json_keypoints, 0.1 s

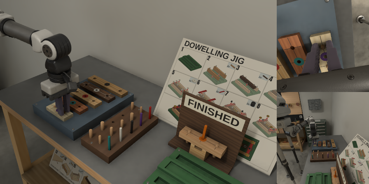R 523 -107 37, 0 1 -100, -99 11 0, 14. Base. Camera 44 -669 571, 73 43 -54, 53 -84 5
{"arm": {"points": [523.4, -107.8, 157.3, 540.2, -108.9, 37.3, 506.1, -105.1, 37.4]}, "base": [0.0, 0.0, 0.000]}

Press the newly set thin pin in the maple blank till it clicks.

{"arm": {"points": [523.3, -107.8, 165.8, 540.2, -108.9, 45.8, 506.1, -105.1, 45.9]}, "base": [0.0, 0.1, 0.000]}
